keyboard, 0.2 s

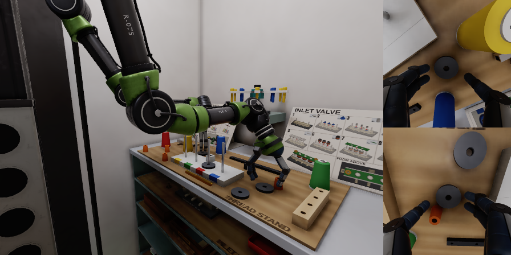R 249 279 554, 0 100 0, -74 0 68, 65, tips 0 -42 146, 12 41 147, -12 40 147. L 56 272 925, 0 100 0, -5 0 100, 65, tips 0 42 146, 12 -41 146, -12 -41 147. Base. Camera 327, 0 18 98, 100 1 0

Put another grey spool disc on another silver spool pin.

R> f12
